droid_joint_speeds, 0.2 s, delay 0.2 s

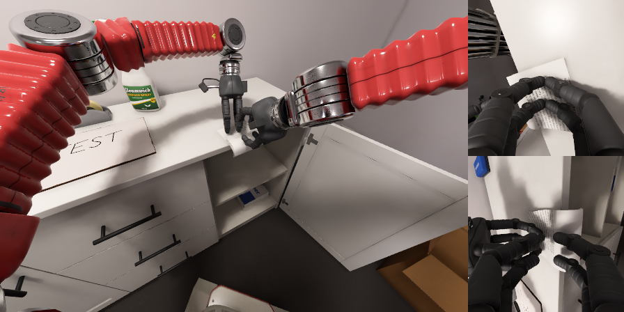R joints 147 17 -122 118 63 -31 -99, 559 86 865, 53 52 -67, -47 -47 -74, 20, tips 19 -18 146, 18 18 147, -18 18 146, -18 -18 147. L joints 125 25 -108 68 -49 98 64, 592 142 837, -38 -16 -91, 84 36 -41, 0, tips 19 5 146, 18 -8 147, -18 -7 146, -18 7 146. Torso joints 197. Head 16 44. Camera 190 23 1119, 69 20 -70, 28 -96 0

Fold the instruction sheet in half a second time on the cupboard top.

[-0.10, -0.04, -0.02, 0.00, -0.10, -0.05, 0.05, 0.84, 0.000, 0.000, 0.000, 0.000, 0.000, 0.000, 0.000, 0.000, 0.000, 0.000, 0.000, 0.000, 0.00, 0.00, 0.00, 0.01, 0.00, 0.00, 0.00, 1.00, 0.000, 0.000, 0.000, 0.000, 0.000, 0.000, 0.000, 0.000, 0.000, 0.000, 0.000, 0.000, 0.000, 0.00, 0.00]
